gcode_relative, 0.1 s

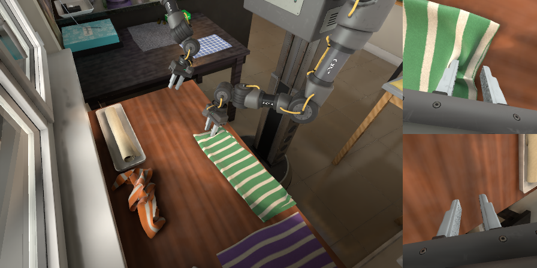R 444 -261 911, 53 0 -85, 85 -4 53, 30. L 402 18 819, 31 1 -95, 4 -100 0, 36. Camera 783 602 1606, -32 -57 -76, -86 51 -1

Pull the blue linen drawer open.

T2 G91 G1 X0.1 Y-1.7 Z0.9 A0.0 B0.0 C0.0 S45.0
